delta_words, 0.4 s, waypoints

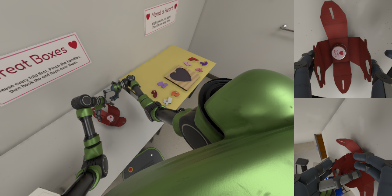R -312 647 434, -67 54 -51, 43 84 33, 46, tips 0 -32 130, 12 30 130, -12 31 131. L -311 672 341, 0 100 0, 54 0 84, 126, tips 0 75 146, 12 -74 147, -12 -74 147. Base. Camera 1570, 0 82 57, 100 0 0

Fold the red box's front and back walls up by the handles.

R right 52 down 12 away 10 tipaway 8 cw 9 tipright 13 close 1t500500499i500500500m500500500 L left 16 up 10 near 4 tipnear 2 ccw 11 tipleft 1 close 1t500500499i500501500m500500500 B500500500
